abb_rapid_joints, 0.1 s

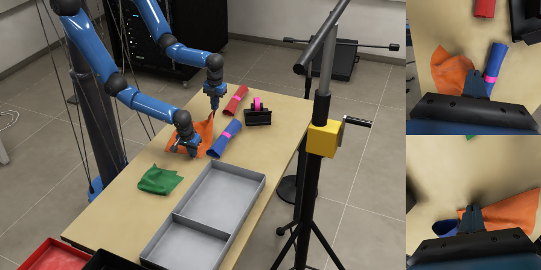R joints 1 21 61 15 -82 -93, 554 -168 19, 0 25 -97, -100 1 0, 4. L joints -20 28 72 1 -103 -71, 562 39 136, -5 0 -100, 100 -1 -5, 2. Torso joints 840. Base. Camera 1289 -1346 1165, -40 69 -60, 89 46 -6
T_ROB_R: MoveAbsJ [1.1,20.9,60.7,14.9,-81.9,-92.8], vmax, fine, tool0;
T_ROB_R: g_MoveTo 3.7;
T_ROB_L: MoveAbsJ [-19.8,28.2,71.6,0.9,-102.5,-70.5], vmax, fine, tool0;
T_ROB_L: g_MoveTo 1.9;
Set_torso [839.6];
Set_base [0.0,0.0,0.0];

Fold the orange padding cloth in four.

T_ROB_R: MoveAbsJ [1.0,20.8,61.7,14.8,-82.8,-92.5], vmax, fine, tool0;
T_ROB_R: g_MoveTo 5.7;
T_ROB_L: MoveAbsJ [-19.8,28.3,71.6,0.9,-102.6,-70.5], vmax, fine, tool0;
T_ROB_L: g_MoveTo 0.0;
Set_base [0.0,-0.1,0.0];
